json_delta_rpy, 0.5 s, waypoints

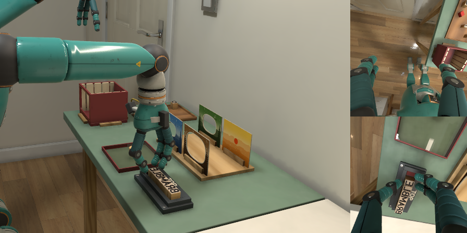R 364 -546 849, 3 -2 -100, 96 26 2, 26, tips 0 -22 146, 12 20 147, -12 21 147. L 484 151 1071, 0 0 -100, 0 -100 0, 126, tips 0 75 145, 12 -74 147, -12 -74 147. Base. Camera -52 -1267 1254, 52 79 -33, 85 -53 6

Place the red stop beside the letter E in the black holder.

{"right": {"position": {"x": 39.9, "y": 61.4, "z": 76.5}, "rotation": {"roll": 0.5, "pitch": 0.1, "yaw": 8.5}, "grip": 0.21, "thumb": {"thumb_x": 0.0, "thumb_y": -0.4, "thumb_z": -0.1}, "index": {"index_x": 0.0, "index_y": -0.6, "index_z": -0.9}, "middle": {"middle_x": 0.0, "middle_y": 0.6, "middle_z": 0.7}}, "left": {"position": {"x": -0.1, "y": 0.0, "z": 0.1}}, "base": {"forward": -0.1, "left": -0.1, "turn_left": 0.0}}
